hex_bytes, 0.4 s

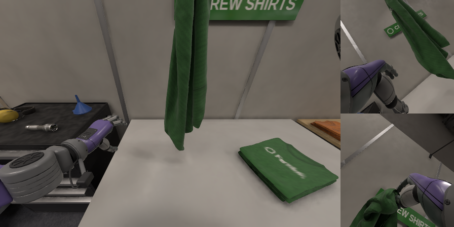R 76 -232 414, 0 53 85, -1 -85 53, 0, tips 18 55 120, 22 71 126, 5 38 120, -12 53 122. L -193 298 318, 16 77 62, -20 64 -74, 80, tips 15 0 124, 21 -94 126, 4 -94 125, -13 -94 121. Base. Head 0 32. Camera 1390, 0 53 85, 100 0 0

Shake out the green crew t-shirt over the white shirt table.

800800800800800800FFF8008008008008008008008008008008008008008008008008008002BF800800800800800800800800800800800800800800800800800
